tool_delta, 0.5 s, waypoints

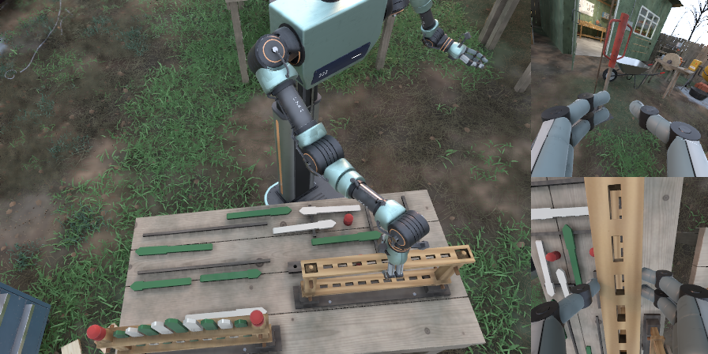R 278 1022 382, 0 100 5, 7 5 -100, 46, tips 0 -32 145, 12 32 146, -12 31 146. L 854 1065 1269, 76 19 -62, -58 -24 -78, 24, tips 0 21 146, 12 -20 147, -12 -20 146. Base. Camera 1323, -6 82 56, 100 8 0

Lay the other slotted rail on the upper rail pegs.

R500502541501500500485t500527491i500479494m500478494 L500500500500500500501t500500500i500500500m500500500 B500500500
